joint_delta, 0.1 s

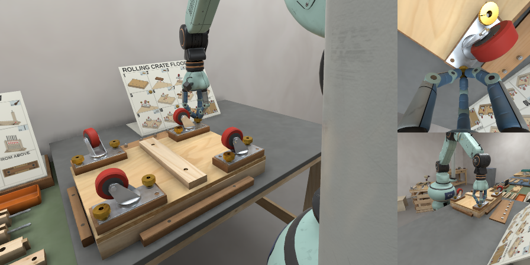R joints 14 38 85 2 49 -24, 536 -142 110, 0 0 -100, 99 15 0, 9, tips 0 -13 147, 11 5 146, -11 6 146. Torso joints 277. Base. Camera -81 286 352, 76 -53 -39, -59 -81 -5

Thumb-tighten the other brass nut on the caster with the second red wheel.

R500508497500499800503t500500500i500505502m498501502 B500500500
